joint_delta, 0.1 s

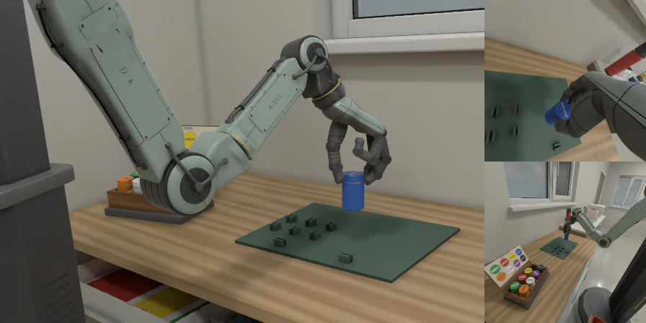R joints 25 18 108 -14 -98 23, 570 -258 955, -7 10 -99, 59 -80 -12, 37, tips 20 28 148, 31 85 150, 8 83 149, -14 50 68. Torso joints 692. Base. Camera -542 -577 1274, 87 44 -23, 43 -90 -8

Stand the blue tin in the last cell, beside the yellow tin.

R457508521478462525485t501513497i499493499m500495499r500502499
